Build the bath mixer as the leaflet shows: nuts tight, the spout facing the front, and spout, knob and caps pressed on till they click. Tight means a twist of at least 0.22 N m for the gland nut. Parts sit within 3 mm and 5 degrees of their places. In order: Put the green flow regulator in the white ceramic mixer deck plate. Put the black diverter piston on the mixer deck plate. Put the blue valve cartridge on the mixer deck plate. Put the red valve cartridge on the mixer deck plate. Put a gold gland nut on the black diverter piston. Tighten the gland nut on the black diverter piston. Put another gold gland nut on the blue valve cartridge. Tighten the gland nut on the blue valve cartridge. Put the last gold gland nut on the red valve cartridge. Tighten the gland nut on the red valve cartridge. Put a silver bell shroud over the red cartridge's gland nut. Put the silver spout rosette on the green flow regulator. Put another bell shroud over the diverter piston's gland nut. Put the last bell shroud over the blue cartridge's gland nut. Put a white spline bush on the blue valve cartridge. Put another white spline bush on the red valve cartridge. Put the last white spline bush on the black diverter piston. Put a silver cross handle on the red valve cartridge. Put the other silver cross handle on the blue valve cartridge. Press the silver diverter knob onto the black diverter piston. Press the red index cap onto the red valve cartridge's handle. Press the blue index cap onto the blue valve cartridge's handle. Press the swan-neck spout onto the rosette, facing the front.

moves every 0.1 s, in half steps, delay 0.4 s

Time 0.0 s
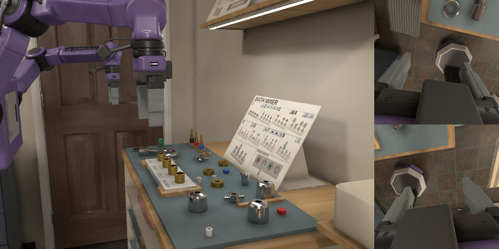C510 R481530422500600500532500405094e406469458 L419541621500600500533500405094e335492629

hold
B500500494
B500500480
R498500498 B500500464
L503498496 B500500459
L503498495 B500500468
B502500485
R501498506 L497502504 B510500497
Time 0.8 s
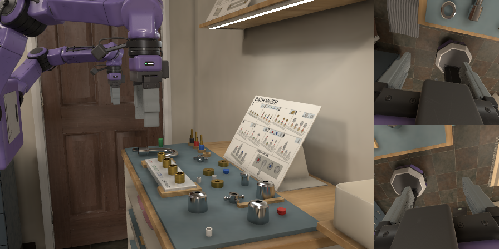C510 R477530416500600500528500404094e403469454 L424542617500600500528500404094e341492629

B524500502
L503504507 B539500501
B551500500
B560500500
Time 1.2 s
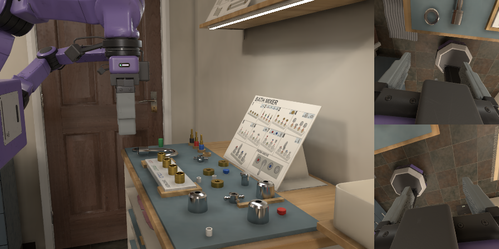C510 R472530406500600500522500403094e401469450 L431541610500600500522500403094e350492628

B565500500
B566500500
B563500500
B556500500
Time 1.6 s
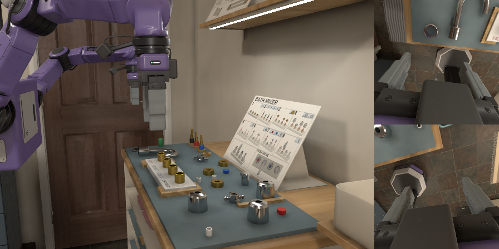C510 R495530412500600500522500403094e420469455 L453541616500600500523500403094e368492632

B546500500
B533500499
B518500499
hold
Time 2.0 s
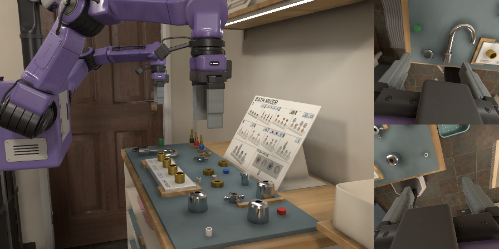C510 R516530417500600500522500403094e444469460 L475542621500600500523500403094e392492638

hold
hold
hold
hold
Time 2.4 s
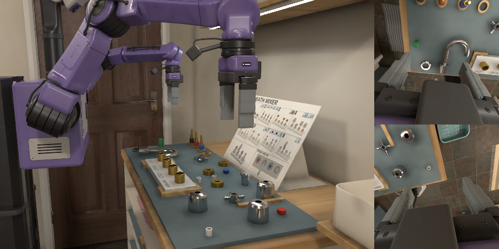C510 R525530419500600500522500402094e453469462 L484542623500600500522500403094e401492640

L499510504500502500500
L490522510
L480546520500506500500
L471570531500510500460
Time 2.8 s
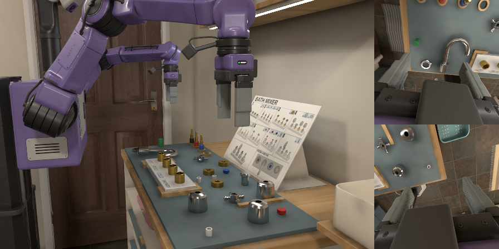C510 R525530419500600500522500403094e453469462 L483542623500600500522500403094e401492640

L465598544500514500460
L459618551500516500465e455582544
L455630554500516502500e453592542
L453634552500516502500
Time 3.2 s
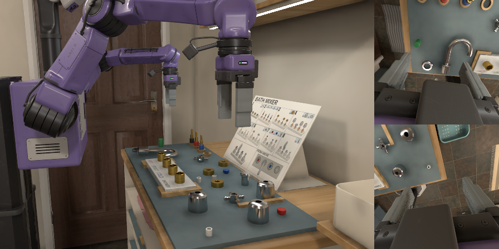C510 R524530419500600500522500403094e453469462 L481547625500600500520500402076e399496642

L458624547500514500500
L466610538500512500500
L477582526
L485556513500504500500
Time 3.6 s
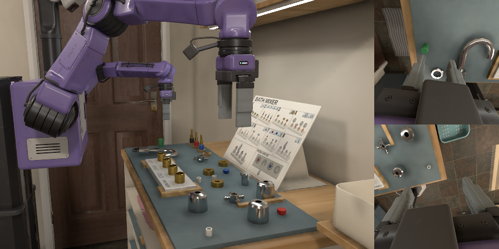C510 R524530419500600500522500403094e453469462 L474567634500600500511500401041e392510649

L493530507
hold
hold
hold
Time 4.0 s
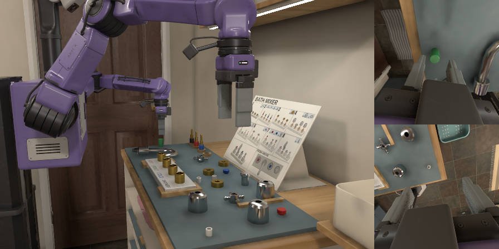C510 R524530419500600500522500403094e453469462 L469582639500600500506500400041e387518651

hold
L498508498
L496516497
L496524497
L496524499502502500500
L498518500
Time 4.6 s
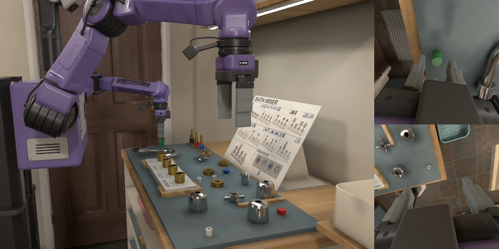C510 R524530419500600500522500403094e453469462 L469584639500600500505500400041e386519651

hold
L500502500500500500500
L500500500
L500500500500500500460
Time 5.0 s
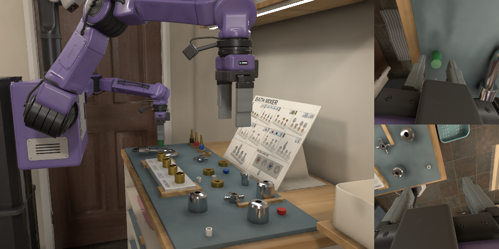C510 R524530419500600500522500403094e453469462 L468588639500600500505500400041e387520652

L500500500500500500460
L500500500500500500460
hold
hold
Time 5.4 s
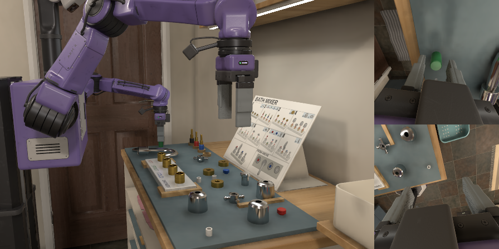C510 R524530419500600500522500403094e453469462 L468588639500600500505500400040e387520652

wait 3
L500488498
L502474492
L505452466
L509440434
L514434397e535450489
L518438369
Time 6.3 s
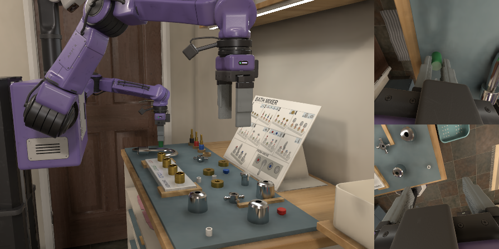C510 R524530419500600500522500403094e453469462 L468588639500600500505500400020e387519651

L520448349
L521456341
L520462337e583418451
L520468335e589424442
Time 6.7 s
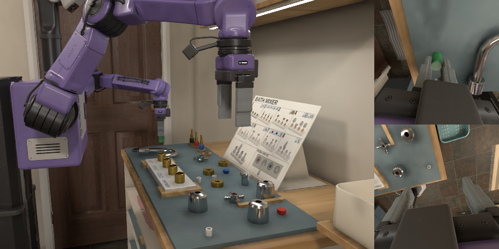C510 R524530419500600500522500403094e453469462 L470577625500600501505501400020e391512650

L521474333498502500500e593432431
L521478333e596436419
L523484331e595444409
L523488331e595452401
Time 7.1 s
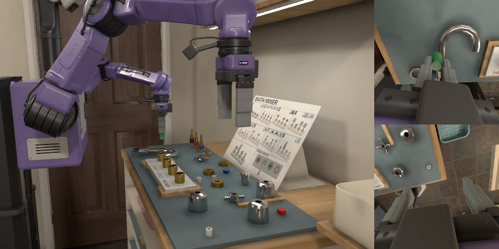C510 R524530419500600500522500403094e453469462 L474571600499600501505501400020e404499642

L521496331e595462392
L521504333e589474389
L520516347e581488392
L518526367e570500404
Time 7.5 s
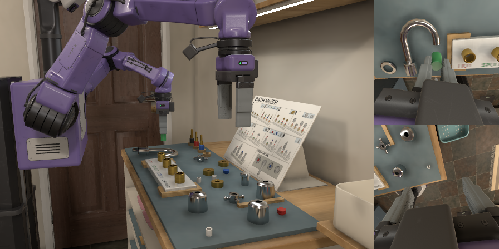C510 R524530419500600500522500403094e453469462 L477568576499600502504502400020e420488628

L513534405
L507534442
L505524474
hold
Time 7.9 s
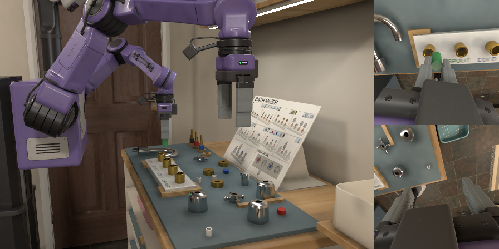C510 R524530419500600500522500403094e453469462 L481569548499600502504502400020e434485610

L502504498
hold
hold
L500506498
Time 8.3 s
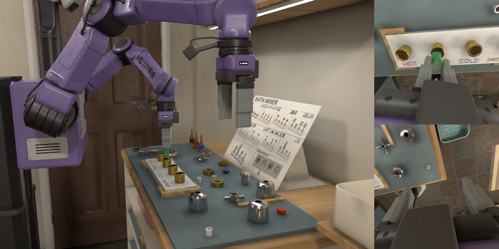C510 R524530419500600500522500403094e453469462 L482574541499600501504501400020e438486605

L500512498
L500520500
L500526500
L500534500
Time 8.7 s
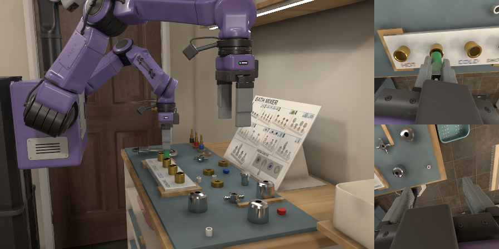C510 R524530419500600500522500403094e453469462 L482574541500600500504500400020e438487604

L500542500
L502542500
L502528500
L500514500e505510503
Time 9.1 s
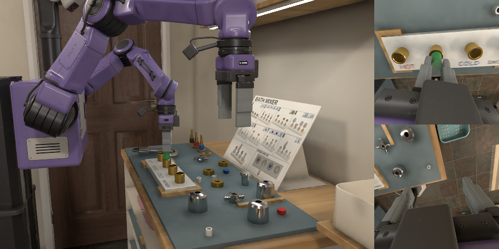C510 R524530419500600500522500403094e453469462 L482576540500600501504501400020e440487604

hold
hold
hold
hold
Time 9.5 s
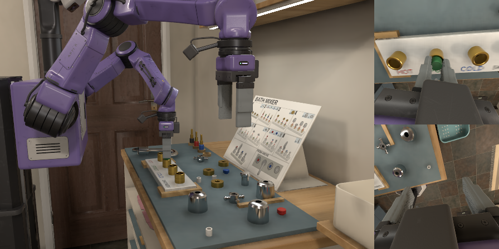C510 R524530419500600500522500403094e453469462 L482582541500600500504500400020e441489603

hold
L500500500500502500513
hold
hold
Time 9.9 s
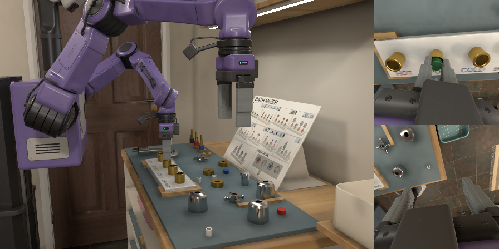C510 R524530419500600500522500403094e453469462 L482583541500600500504500400020e442490603

hold
L500494500
L500482500
L504462511
L508440532
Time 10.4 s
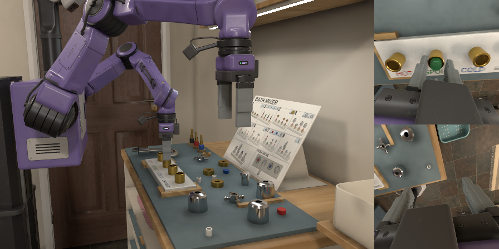C510 R524530419500600500522500402094e453469462 L482583541500600500503500400033e442490603

L515430568e457482555
L522430606e446492577
L528442636e443506591
L533456653e441514590
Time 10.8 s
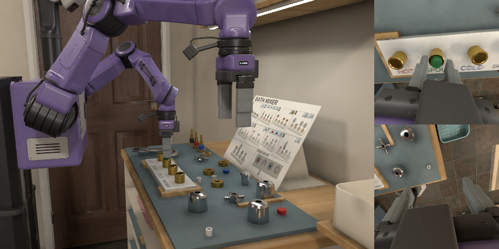C510 R524530419500600500522500403094e453469462 L482578542500600500503500400033e440488605

L536468660e445522585
L535476662e446526575
L535482662e452532568
L535488662e458534559
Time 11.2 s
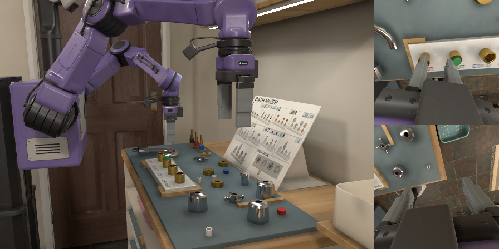C510 R524530419500600500522500403094e453469462 L487567564500600500503500400033e431488618

L537494664e463536552
L537498664e471536543
L536502666e477536536
L536508666e486536528
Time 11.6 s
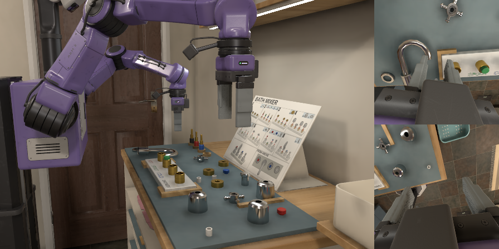C510 R524530419500600500522500403094e453469462 L492564586500600500503500400033e422493630

L537514664e496538522
L537520664500500498500
L533530653
L530540638
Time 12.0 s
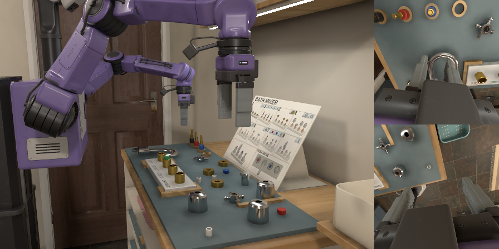C510 R524530419500600500522500403094e453469462 L499564616500600500503500400033e418499636

L522544606
L515542570
L509532538
L503520517
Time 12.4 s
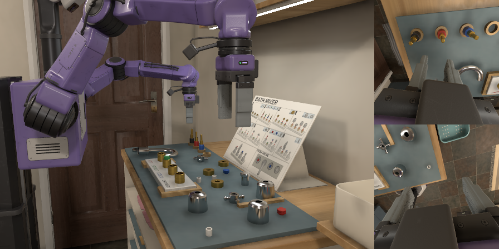C510 R524530419500600500522500403094e453469462 L504568638500600499503499400033e420505638

hold
L500502500502500500500
hold
hold
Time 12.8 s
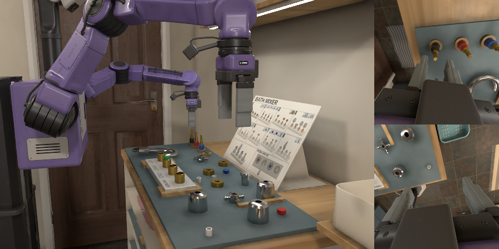C510 R524530419500600500522500403094e453469462 L506574647500600499503499400033e423508638

L500506500
L500516500
L500532500500498500500
L500546502e505522505
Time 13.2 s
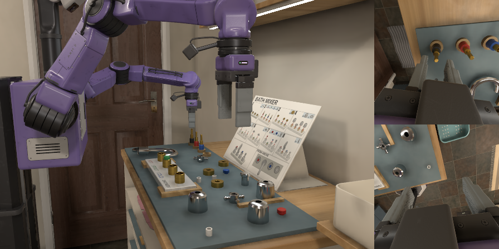C510 R524530419500600500522500403094e453469462 L506574647500600500503500400033e423508638

L500556500e505528507
L500558500
L500550500
L500536500
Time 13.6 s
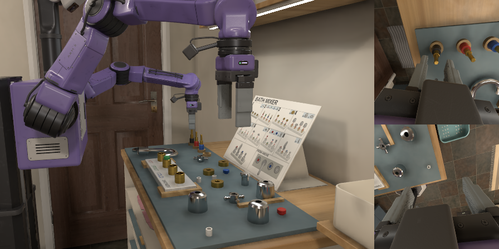C510 R524530419500600500522500403094e453469462 L506578647500600500504500400033e423510638

L500520500
hold
hold
hold
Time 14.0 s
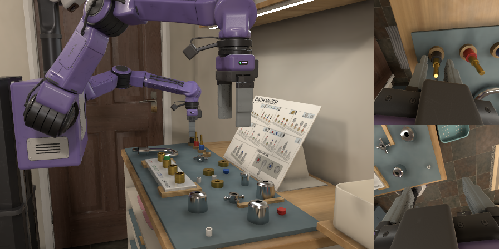C510 R524530419500600500522500403094e453469462 L506587647500600500504500400033e424513639

L500498500500500500467
hold
hold
hold
hold
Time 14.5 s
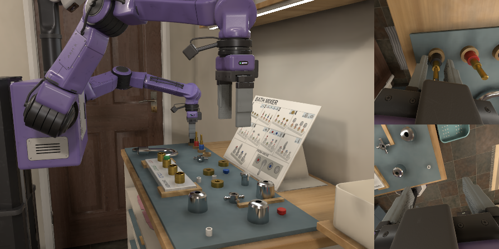C510 R524530419500600500522500403094e453469462 L506588647500600500504500400033e424514639

hold
L500488500
L500472500
L499440496
L499410485
L497384463
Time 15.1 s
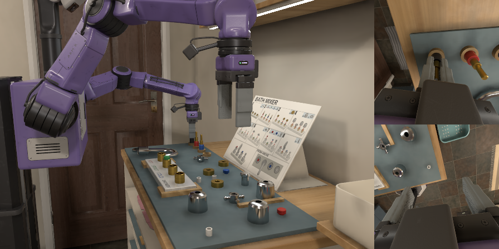C510 R524530419500600500522500403094e453469462 L506587647500600500504500400012e424514639

L494372436e486446487
L490380404e487444483
L489394380e492444478
L487418361e497446473
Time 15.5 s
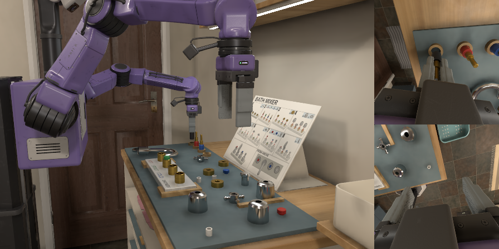C510 R524530419500600500522500403094e453469462 L506575645500600500504500400012e423508638

L487436349e505446466
L487454340e512452462
L487468336e519456457
L486480334e526460452
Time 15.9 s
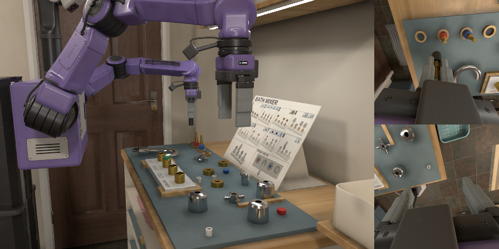C510 R524530419500600500522500402094e453469462 L504557628501600500504500400012e420499636

L486488334e531462445
L486496334e534464440
L486500334e540468432
L486506334e543474427
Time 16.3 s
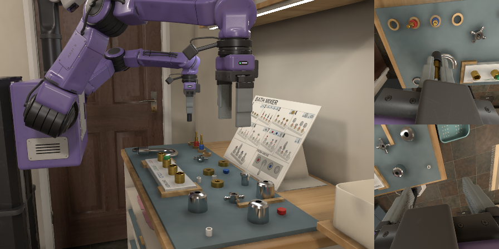C510 R524530419500600500522500403094e453469462 L502551603500600501504501400012e423492629

L486512334e545478419
L486518334e546484411
L486522334e547488405
L486526334e548496399
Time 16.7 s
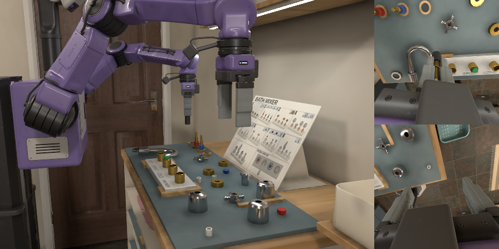C510 R524530419500600500522500403094e453469462 L500551576500600501504501400012e429486618

L486530334e547502395
L485536336e544510389
L487542338e541518384
L489548341e538526381
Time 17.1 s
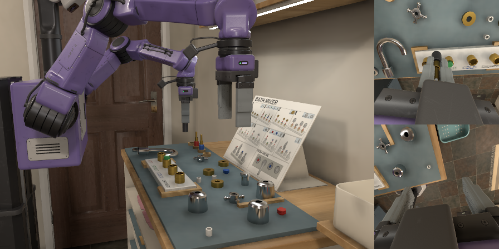C510 R524530419500600500522500403094e453469462 L498554550500600501504501400012e436484604

L488554345e534536380
L489558359e528542389
L489560380e521546402
L492552415e516538432
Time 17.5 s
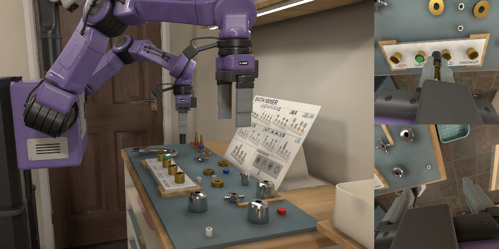C510 R524530419500600500522500403094e453469462 L496561520499600501504501400012e443486585

L496542450
L498526477
hold
hold
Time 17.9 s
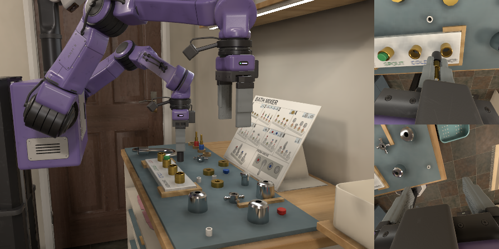C510 R524530419500600500522500402094e453469462 L494569503499600501504501400012e447493568

hold
L500500500
hold
L500502500
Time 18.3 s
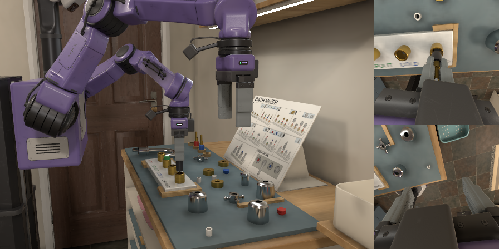C510 R524530419500600500522500403094e453469462 L494573500500600500504500400012e448495566

L500506502
L500512500
L500518500
L500522500
L500528500
L500532502
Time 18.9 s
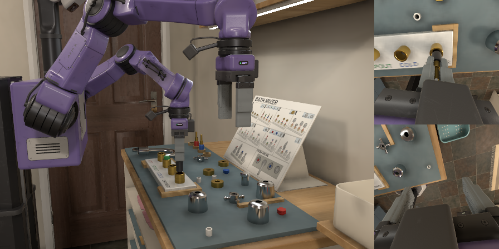C510 R524530419500600500522500403094e453469462 L494573500500600500504500400012e448495566

L500532502
L500528500
L500524500
L500516500
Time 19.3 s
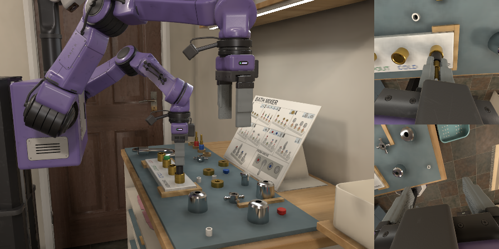C510 R524530419500600500522500403094e453469462 L494578500500600500504500400012e449496565

hold
hold
hold
L500502500502500500512
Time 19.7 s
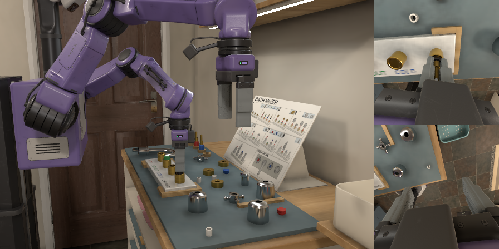C510 R524530419500600500522500403094e453469462 L495582500500600500504500400012e449498565

hold
hold
hold
L500492502
L500480502
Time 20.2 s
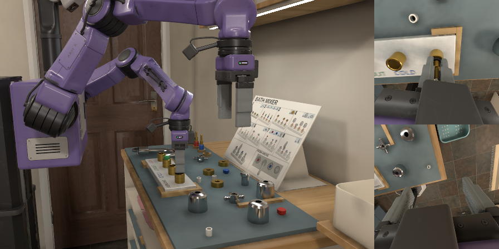C510 R524530419500600500522500403094e453469462 L495582500500600500504500400024e449498564

L500452502e494484511
L500418500
L500384508
L504358521
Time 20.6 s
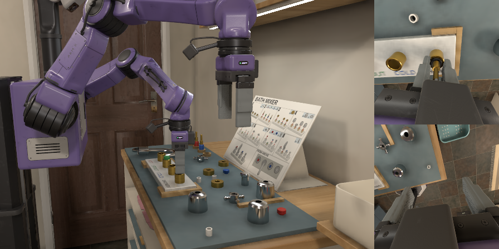C510 R524530419500600500522500403094e453469462 L495581500500600501504501400024e449498565

L509354549e471444543
L515362580e473450564
L520386614500500502509e477458587
L527414642e476466601
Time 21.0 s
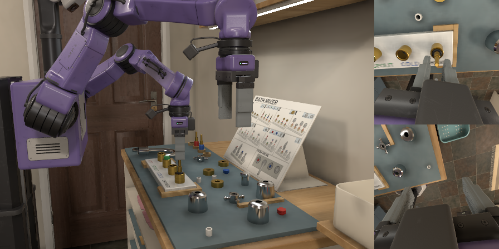C510 R524530419500600500522500403094e453469462 L495563502500600501504501400024e446492567

L530442657e477478608
L531466665e478490612
L530488669e478502610
L531504671e479512608
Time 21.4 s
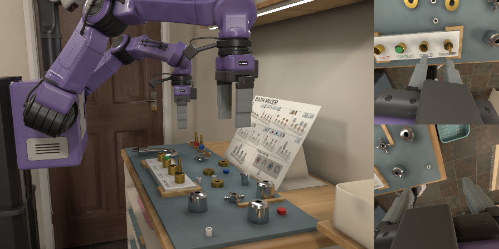C510 R524530419500600500522500403094e453469462 L498544519500600500504500400033e442484579

L531518673e480520602
L533530672e481528596
L532540669e482534590
L531546665e484540582
